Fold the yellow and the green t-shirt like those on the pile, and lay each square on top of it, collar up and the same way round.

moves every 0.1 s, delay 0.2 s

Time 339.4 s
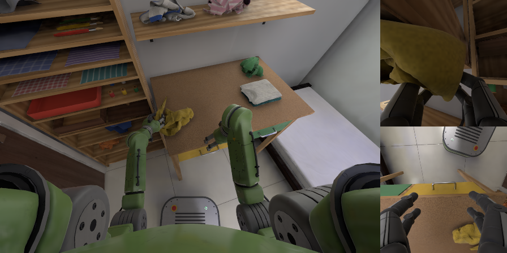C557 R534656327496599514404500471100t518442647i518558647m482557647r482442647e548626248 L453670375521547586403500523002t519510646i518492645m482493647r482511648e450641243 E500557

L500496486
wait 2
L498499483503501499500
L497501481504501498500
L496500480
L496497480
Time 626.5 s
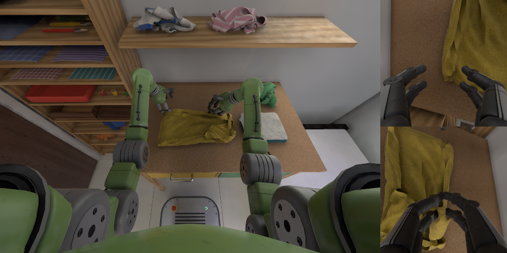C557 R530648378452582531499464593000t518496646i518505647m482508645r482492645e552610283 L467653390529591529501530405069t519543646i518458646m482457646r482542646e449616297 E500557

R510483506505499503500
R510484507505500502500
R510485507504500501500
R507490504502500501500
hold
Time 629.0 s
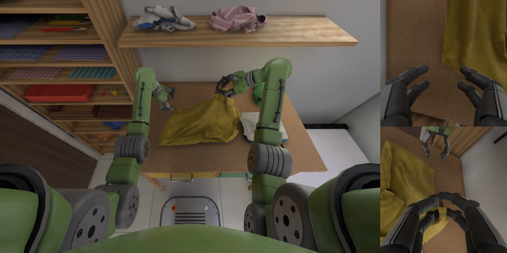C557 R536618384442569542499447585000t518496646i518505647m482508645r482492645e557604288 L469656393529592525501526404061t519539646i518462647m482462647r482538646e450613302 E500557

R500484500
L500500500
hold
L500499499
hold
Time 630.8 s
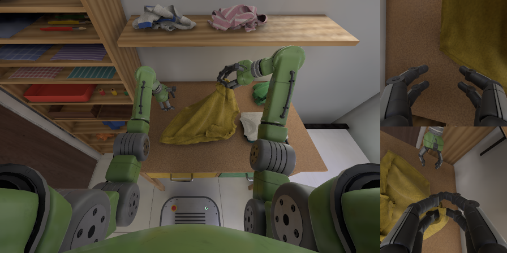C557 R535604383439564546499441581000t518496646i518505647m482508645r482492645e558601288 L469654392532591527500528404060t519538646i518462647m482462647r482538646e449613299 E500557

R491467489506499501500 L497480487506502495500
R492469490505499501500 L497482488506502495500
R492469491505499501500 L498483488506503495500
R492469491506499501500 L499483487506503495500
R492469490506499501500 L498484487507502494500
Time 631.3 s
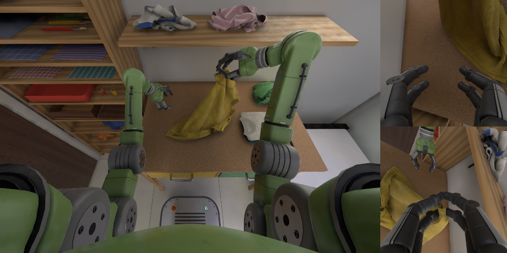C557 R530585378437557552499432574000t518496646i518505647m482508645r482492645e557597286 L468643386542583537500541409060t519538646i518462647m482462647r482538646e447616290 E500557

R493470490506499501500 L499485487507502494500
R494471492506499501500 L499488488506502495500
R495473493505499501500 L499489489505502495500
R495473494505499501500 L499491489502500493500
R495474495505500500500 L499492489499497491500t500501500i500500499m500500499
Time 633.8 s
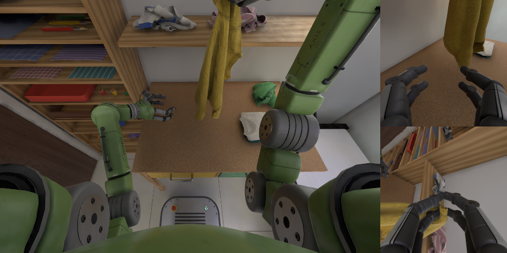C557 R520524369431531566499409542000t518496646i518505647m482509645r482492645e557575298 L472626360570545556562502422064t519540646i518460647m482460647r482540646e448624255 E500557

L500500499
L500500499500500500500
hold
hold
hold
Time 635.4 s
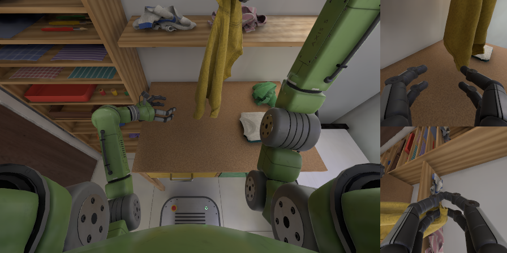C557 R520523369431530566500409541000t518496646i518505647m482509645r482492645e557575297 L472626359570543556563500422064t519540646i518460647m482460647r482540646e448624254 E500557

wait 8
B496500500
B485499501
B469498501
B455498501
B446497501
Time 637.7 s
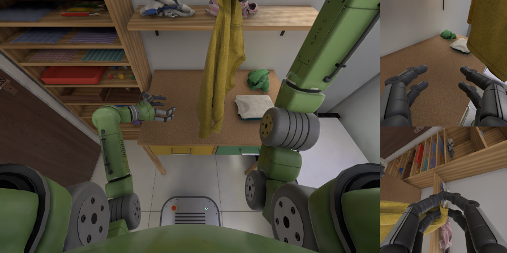C557 R520524369431530566500409541000t518496646i518505647m482509645r482492645e557575296 L472627359570544556563500422064t519540646i518460647m482460647r482540646e448624253 E500557

hold
hold
hold
hold
hold
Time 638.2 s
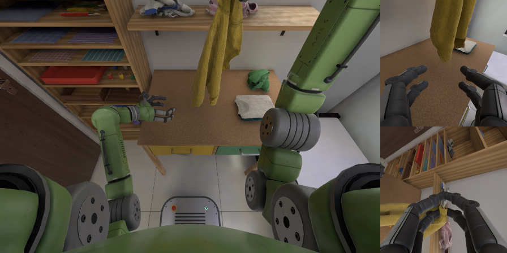C557 R520523369431530566500409541000t518496646i518505647m482509645r482492645e557575298 L472626360570543557563500422064t519540646i518460647m482460647r482540646e448624254 E500557

hold
hold
hold
hold
hold
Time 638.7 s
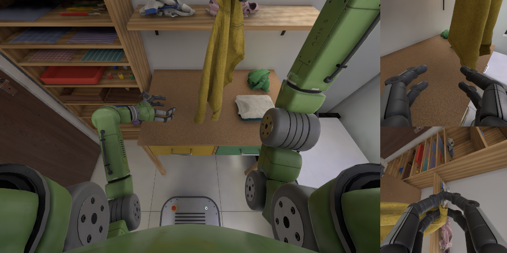C557 R520523369431530566500409541000t518496646i518505647m482509645r482492645e557575298 L472626359570543557563500422064t519540646i518460647m482460647r482540646e448624254 E500557

hold
R500499498
hold
hold
hold
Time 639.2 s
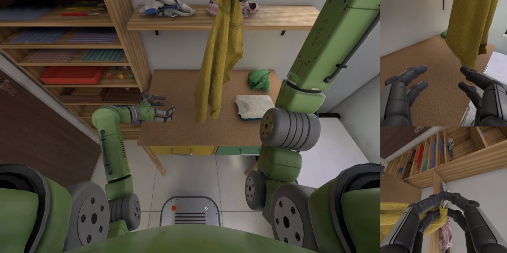C557 R520523369431530566500409541000t518496646i518505647m482509645r482492645e557575297 L472626359570543556563500422064t519540646i518460647m482460647r482540646e448624254 E500557

hold
R501499499500496500500 L500496501
R502499499500491500500e509497510 L501492503501500499500
R503499499500489500500e512498515 L502491505501500498500
R503499500500489500500 L502492505501500498500
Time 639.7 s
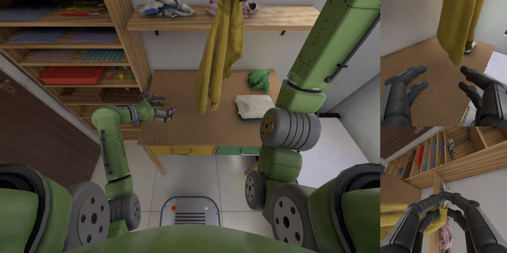C557 R520523369429530564498409541000t518496646i518505647m482509645r482492645e559574299 L473625360570543557563500422064t519540646i518460647m482460647r482540646e448624255 E500557

R502500500501489500500e509496511 L502491505502500499500
R502499499501488500500 L501491504502500499500
R502499498500488500500 L501491504501500498500
R502499499500489500500 L501490505501500498500
R502500500500489500500 L502491505
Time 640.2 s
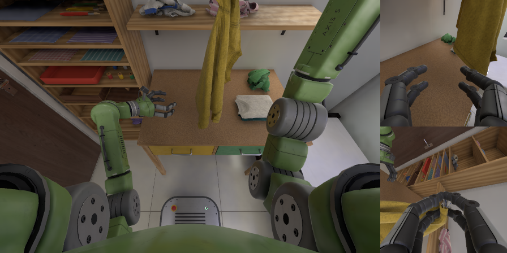C557 R521523368417530547490409539000t518496646i518505647m482508645r482492645e564571304 L473620363571540558563500422064t519540646i518460647m482460647r482540646e447623258 E500557

R502499500500489500500 L502491504501500499500
R501499499500489500500 L501491505502500498500
R501499499500489501500 L501491505
R501499499500489500500 L501491504501500499500
R502499499501489500500 L501490504501500498500
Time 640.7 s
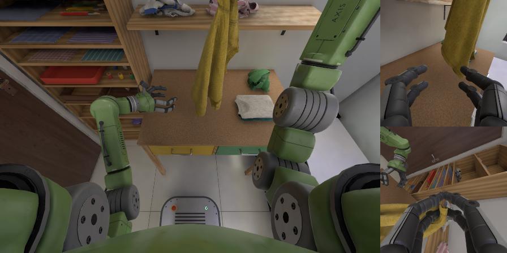C557 R522523368409530528482409537000t518496646i518505647m482508645r482492645e566567308 L474616367573536558562500422064t519540646i518460647m482460647r482540646e446622261 E500557

R502499499501489500500 L501491505502500498500
R502500500500489500500 L501492505
R501499500500489500500 L501491505501500499500
R501499499500489500500 L501491504501500498500
R501499499500489500500 L501491504502500498500
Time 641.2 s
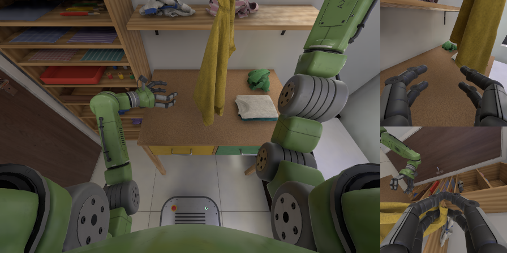C557 R523523368405530511475409532000t518496646i518505647m482508645r482492645e567560311 L475611369574534559562500422064t519540646i518460647m482460647r482540646e445621264 E500557

R500499499500489500500 L501491504
R500499499500490500500 L501491504501500499500
R500499500501491500500e497474501 L501492504501500499500e499500505
R500500499501494500500 L501494502501500499500e499499505
L500497500
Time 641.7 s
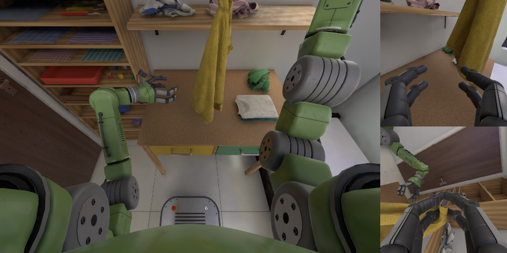C557 R523523368405529492470409527000t518496646i518505647m482508645r482491645e566550314 L476607372574531559562500422064t519540646i518460647m482460647r482540646e445620267 E500557

hold
hold
hold
hold
hold
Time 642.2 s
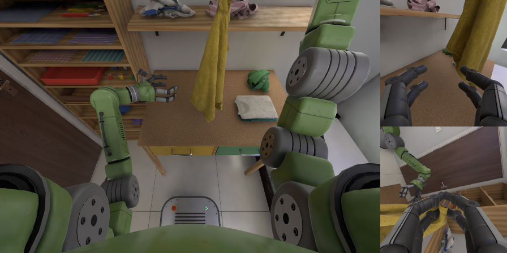C557 R523524368405529488469408525000t518496646i518505647m482508645r482491645e566549314 L476607373575530559562500422064t519540646i518460647m482460647r482540646e445621267 E500557

hold
hold
hold
hold
hold
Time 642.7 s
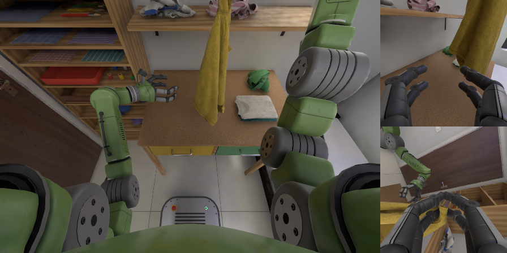C557 R523524368405529489469408525000t518496646i518505647m482508645r482491645e566549313 L476607373575530559562500422064t519540646i518460647m482460647r482540646e445621267 E500557

hold
hold
hold
hold
hold
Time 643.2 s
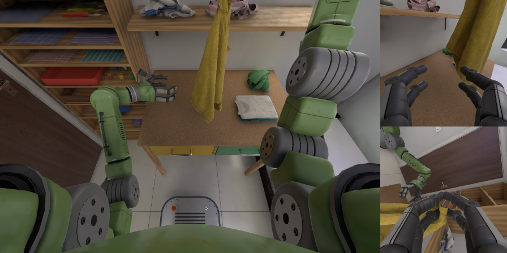C557 R523524368405529489469408525000t518496646i518505647m482508645r482491645e566549313 L476607373575530559562500422064t519540646i518460647m482460647r482540646e445621267 E500557

hold
hold
hold
hold
hold
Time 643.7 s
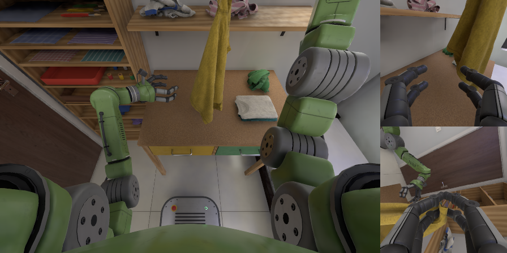C557 R523524368405529489469408525000t518496646i518505647m482508645r482491645e566549313 L476607373575530559562500422064t519540646i518460647m482460647r482540646e445621267 E500557

hold
hold
hold
hold
hold
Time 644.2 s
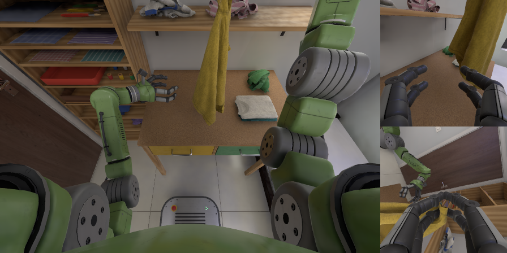C557 R523524368405529489469408525000t518496646i518505647m482508645r482491645e566549313 L476607373575530559562500422064t519540646i518460647m482460647r482540646e445621267 E500557

hold
hold
hold
hold
hold
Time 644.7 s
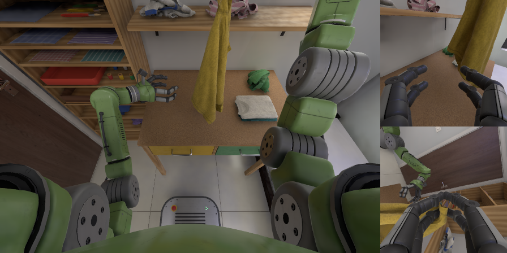C557 R523524368405529489469408525000t518496646i518505647m482508645r482491645e566549313 L476607373575530559562500422064t519540646i518460647m482460647r482540646e445621267 E500557

hold
hold
hold
hold
hold
hold
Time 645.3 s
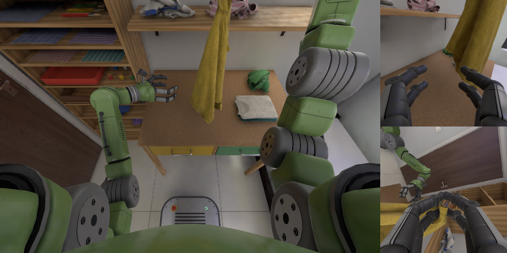C557 R523524368405529489469408525000t518496646i518505647m482508645r482491645e566549313 L476607373575530559562500422064t519540646i518460647m482460647r482540646e445621267 E500557

hold
hold
hold
hold
hold
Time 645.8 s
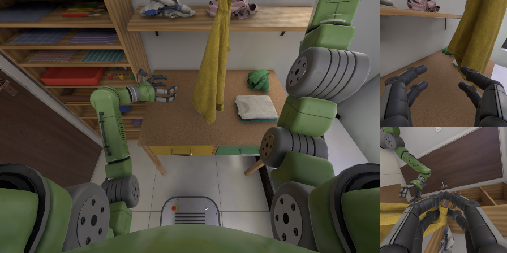C557 R523524368405529489469408525000t518496646i518505647m482508645r482491645e566549313 L476607373575530559562500422064t519540646i518460647m482460647r482540646e445621267 E500557

hold
hold
hold
hold
hold
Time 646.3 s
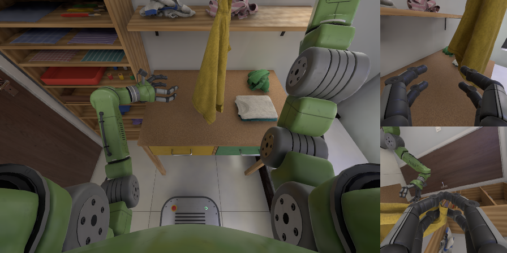C557 R523524368405529489469408525000t518496646i518505647m482508645r482491645e566549313 L476607373575530559562500422064t519540646i518460647m482460647r482540646e445621267 E500557

hold
hold
hold
hold
hold
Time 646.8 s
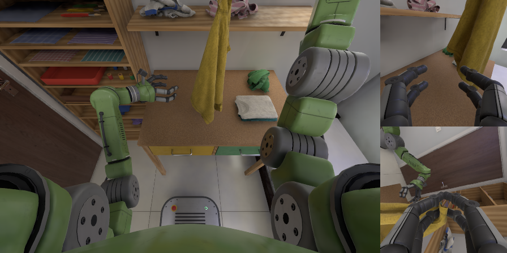C557 R523524368405529489469408525000t518496646i518505647m482508645r482491645e566549313 L476607373575530559562500422064t519540646i518460647m482460647r482540646e445621267 E500557

hold
hold
hold
hold
hold
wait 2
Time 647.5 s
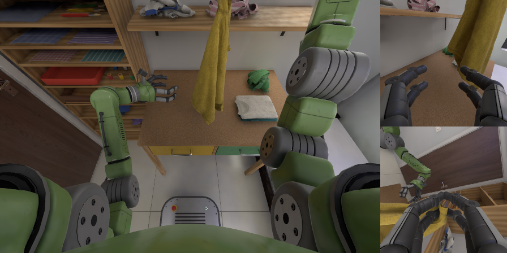C557 R523524368405529489469408525000t518496646i518505647m482508645r482491645e566549313 L476607373575530559562500422064t519540646i518460647m482460647r482540646e445621267 E500557

hold
hold
hold
L504500507500504499500i500501500m500501500r500499500
L508500515501508499500
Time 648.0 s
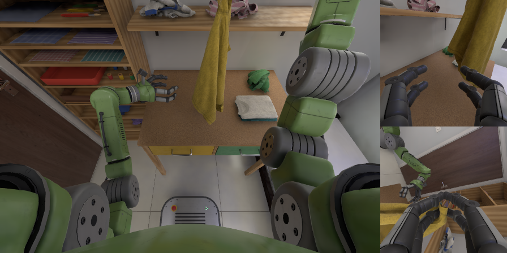C557 R523524368405529489469408525000t518496646i518505647m482508645r482491645e566549313 L476607373575530559562500422064t519540646i518460647m482460647r482540646e445621267 E500557

L510500519501510499500t500496500i500506500m500506500r500494500
L509501519500510499500t500498500i500502500m500502500r500498500
L509501518500510499500t500496500i500505500m500505500r500495500
L510500517501510499500t500499500i500499500m500499500r500501500
Re499494499 L510500517501510499500i500499500m500499500r500501500e498495518
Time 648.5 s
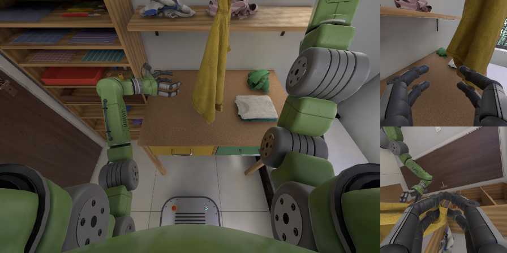C557 R523524368405529489469409525000t518496646i518505647m482508645r482491645e566549313 L481608382584528546548499412058t519537646i518463647m482463647r482536646e443617282 E500557

L510500518501510499500i500499500m500499500r500501500
L510500519501510499500
L510499519501510499500
L510501519500509499500t500496499i500506499m500506499r500494499
L509500517500509499500t500499500i500501500m500501500r500499500
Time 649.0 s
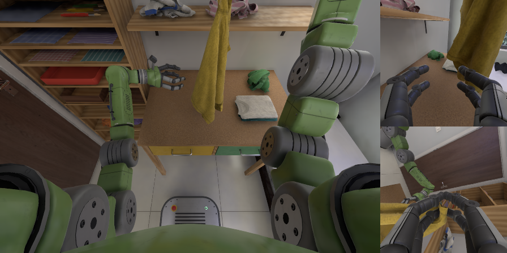C557 R523524368405529489469408525000t518496646i518505647m482508645r482491645e566548312 L487608392592525529530500405057t519536646i518463647m482463647r482537646e441610299 E500557

L505499509
hold
L500499498501500501500
hold
L500499499500500500500
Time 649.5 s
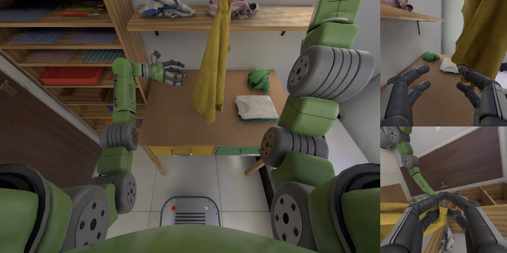C557 R523524368405529489469408525000t518496646i518505647m482508645r482491645e566548312 L490608396595525521522500402055t519535646i518465647m482465647r482535646e441605307 E500557

hold
hold
hold
hold
hold
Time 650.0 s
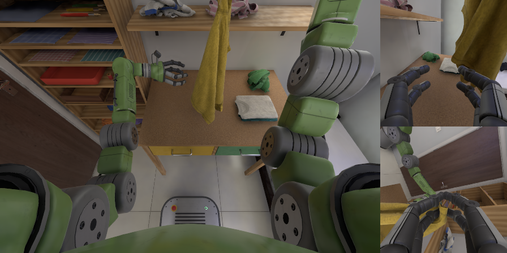C557 R523524368405529488469408525000t518496646i518505647m482508645r482491645e566548312 L490608396595525521522500402055t519535646i518465647m482465647r482535646e441605307 E500557

hold
hold
hold
hold
hold
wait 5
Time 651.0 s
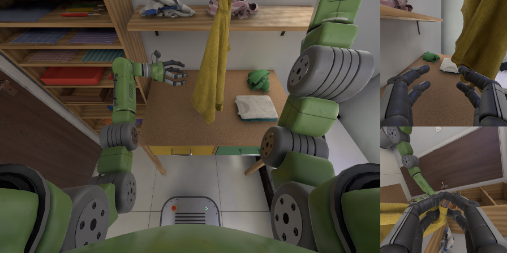C557 R523524368405529489469408525000t518496646i518505647m482508645r482491645e566548312 L490608396595525521522500402055t519535646i518465647m482465647r482535646e441605307 E500557

R497498494 L497499494496500496500
R494497490e498507501 L494499489492501492500
R492496488e498509502 L492500487490502491500
R492496488e498510502 L492500488490502491500e495500498
R492496489e497508502 L493500488490501490500
R493496489e497507502 L494500488490501490500
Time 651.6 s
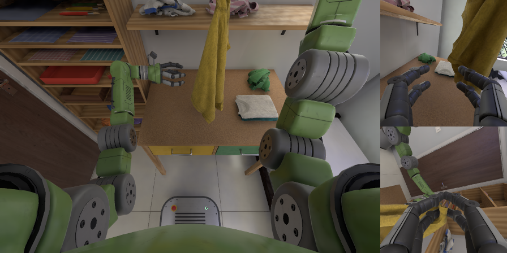C557 R521522364405530489469409525000t518496646i518505647m482508645r482491645e565550312 L487607392597516517519485403055t519535646i518465647m482465647r482535646e439605305 E500557

R493497489e497508502 L494500488490502491500e498503500
R493496488e497508502 L494499488490502491500t500501500i500499500m500499500e497499498
R493496489 L494500487490502491500e497500496
R493496488 L493500487490502490500e498503495
R492496488 L493500487490502490500e498505496
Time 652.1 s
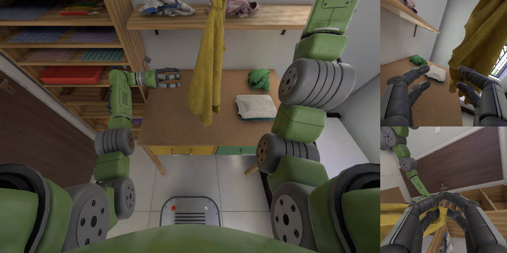C557 R517520359405530489469409525000t518496646i518505647m482508645r482491645e564555312 L484607386599502513513464408056t519536646i518464647m482464647r482535646e438607302 E500557

R492497489 L494500488490502490500e498506495
R493496489 L494499488490502491500
R493497489 L494500488490502491500r500501500
R493496489 L494500487490501491500
R493496489 L494500487490501490500
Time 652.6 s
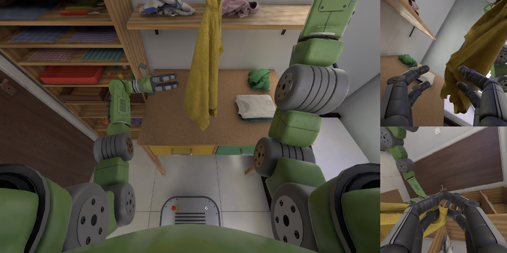C557 R513518354405529489469409525000t518496646i518505647m482508645r482491645e562556310 L481606380599487511503446416057t519536646i518464647m482464647r482536646e437610298 E500557

R493496488 L494500487490502490500
R493497489 L494500487490502491500t500501500i500499500m500499500
R493496489 L494500488490502491500
R493497489 L494500488490502490500
R493496489 L494499487490502490500
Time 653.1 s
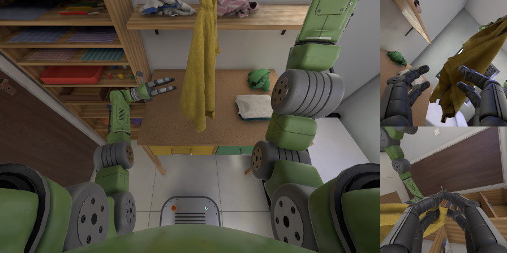C557 R509516349405529489469408525000t518496646i518505647m482508645r482491645e560558308 L477606374595473513490431428058t519537646i518463647m482463647r482536646e438614292 E500557

R493496489 L494500487490501491500
R493496488 L494499487491501491500
R493497488 L495500487491502490500r500501500
R493496489 L495500487490502490500
R493496490 L494500488490502490500
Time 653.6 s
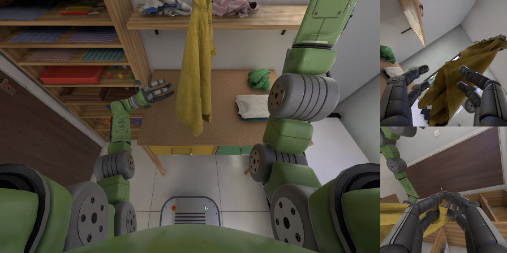C557 R505515344405529489469408525000t518496646i518505647m482508645r482491645e558559307 L474606368590460517476422442058t519537646i518463647m482463647r482536646e439617285 E500557

R494497489 L494499488490501490500
R494497489 L495500487490501491500
R493496489 L495500487490502491500
R493496489 L494499487491502490500t500501500i500499500m500499500r500501500
R493496489 L494499487491502490500
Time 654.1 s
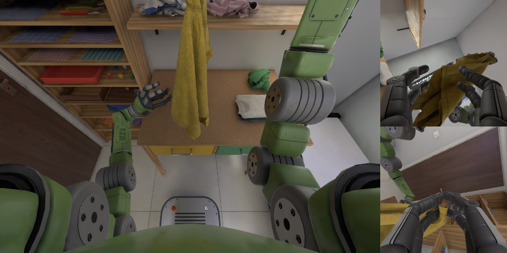C557 R502513339405529489469409525000t518496646i518505647m482508645r482491645e556560306 L471606363583449524461418458058t519537646i518463647m482463647r482537646e441620276 E500557

R493496489 L494500487490502490500
R493496489 L494500487490501491500
R494497489 L495500488491501491500
R496498492 L497499492495501494500
hold
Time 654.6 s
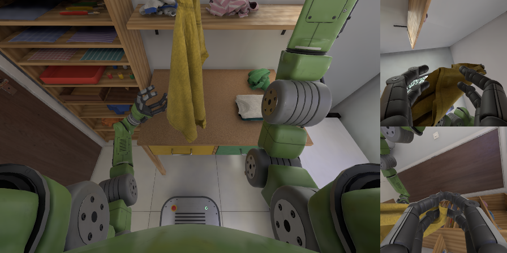C557 R498511334405529489469409525000t518496646i518505647m482508645r482491645e554560304 L467606357574440532447420474059t519538646i518463646m482462647r482538646e444621266 E500557

hold
hold
hold
R501499498
R501499497500500500500
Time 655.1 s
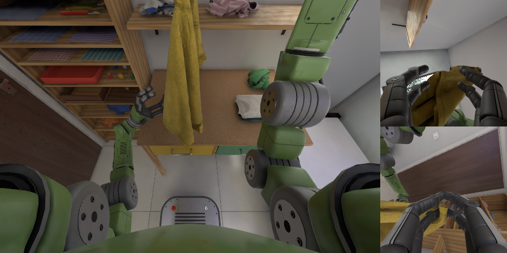C557 R497511333405529488469409525000t518496646i518505647m482508645r482491645e554561304 L467606356573439532445421475059t519538646i518463646m482462647r482538646e444622265 E500557

hold
hold
hold
hold
hold
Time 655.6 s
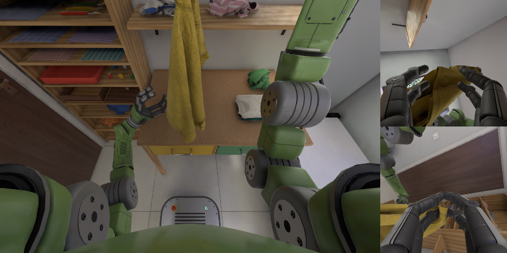C557 R498511333405529488469409526000t518496646i518505647m482508645r482491645e554561304 L467605356573439532445421475059t519538646i518463646m482462647r482538646e444622266 E500557

hold
hold
hold
hold
hold
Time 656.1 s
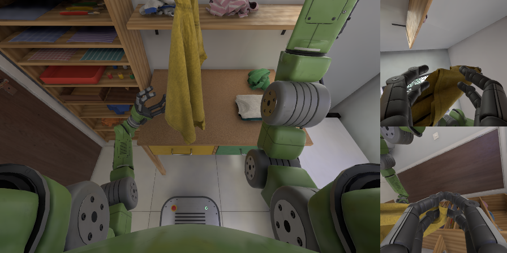C557 R498511333405529488469409526000t518496646i518505647m482508645r482491645e554561304 L467605356573439532445421475059t519538646i518463646m482462647r482538646e444622266 E500557

hold
hold
hold
hold
hold
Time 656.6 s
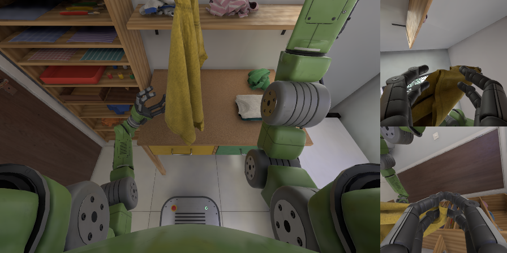C557 R498511333405529488469409526000t518496646i518505647m482508645r482491645e554561304 L467606356573439532445421475059t519538646i518463646m482462647r482538646e444622265 E500557

hold
hold
hold
hold
hold
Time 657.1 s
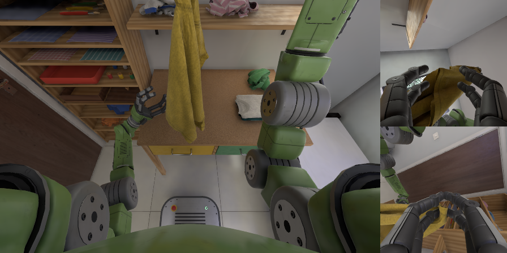C557 R498511333405529488469409526000t518496646i518505647m482508645r482491645e554561304 L467606356573439532445421475059t519538646i518463646m482462647r482538646e444622265 E500557

hold
hold
hold
hold
hold
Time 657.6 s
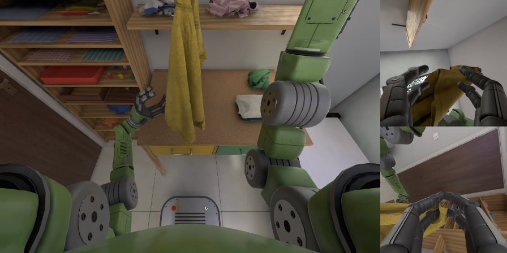C557 R498511333405529488469409526000t518496646i518505647m482508645r482491645e554561304 L467606356573439532445421475059t519538646i518463646m482462647r482538646e444622265 E500557

hold
hold
hold
hold
hold
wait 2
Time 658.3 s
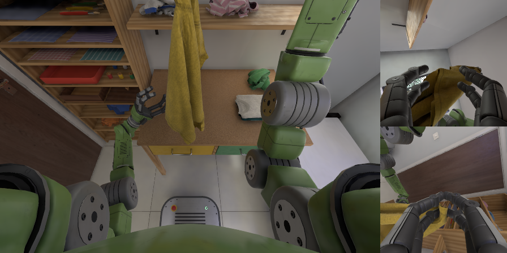C557 R498511333405529488469409526000t518496646i518505647m482508645r482491645e554561304 L467606356573439532445421475059t519538646i518463646m482462647r482538646e444622265 E500557

L507494501499500501500t500499500i500501500m500501500r500499500
L513489503t500498500
L516487504500499501500t500496500i500505500m500506500r500495500
L516487504500499501500t500498500i500502500m500502500r500498500
L516487504499499502500t500497500i500504500m500504500r500496500
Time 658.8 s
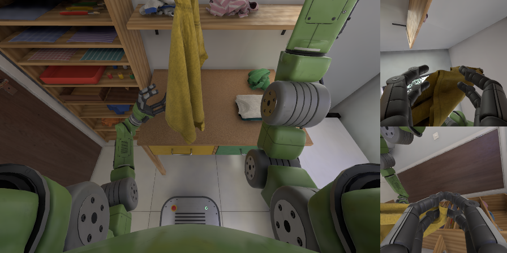C557 R498511333405529488469409526000t518496646i518505647m482508645r482491645e554561304 L472602358573440533446420475054t519535646i518465647m482465647r482535646e445620265 E500557

L515486504t500500501i500501500m500501500r500500501
L515487504499499501500t500499500m500501500
L515487504499499501500i500501500m500501500r500499500
L515487504500499501500
L514488504500499502500
